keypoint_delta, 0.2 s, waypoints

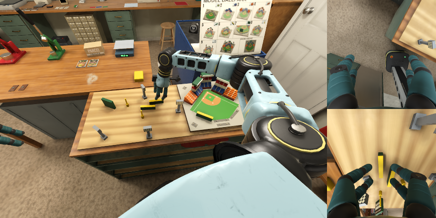R -24 495 480, -20 98 -4, 16 -1 -99, 39, tips 19 -27 131, 19 28 131, -19 27 131, -19 -28 131. L -479 332 112, 0 100 0, 85 0 53, 112, tips 19 66 131, 19 -66 131, -19 -66 131, -19 66 131. Base. Head -32 53. Camera 580, 0 80 60, 100 0 0

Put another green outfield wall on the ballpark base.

R499523499499500504499501504i500500500m500500500r500499500 L501500500 B500500500 E500500
